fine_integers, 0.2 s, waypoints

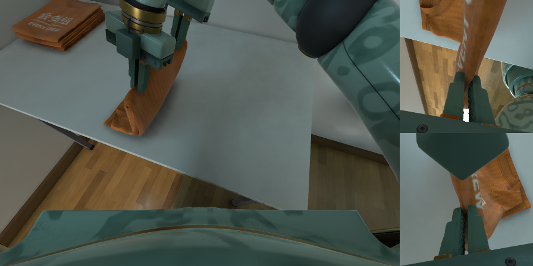R 574 64 209, -29 36 -89, 45 87 21, 6. L 428 137 209, -22 34 -92, -45 -87 -21, 7. Base. Head 0 63. Camera 174 1 469, 45 0 -89, 0 -100 0
57446,6366,20933,-5897,-26765,-4188,566,42840,13742,20940,-27544,6181,4218,723,0,0,0,-8,10983

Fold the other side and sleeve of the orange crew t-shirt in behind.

58013,6288,22441,-6457,-26651,-4994,403,43849,14456,22586,-26903,6716,3818,714,-3,-7,0,-1,10981
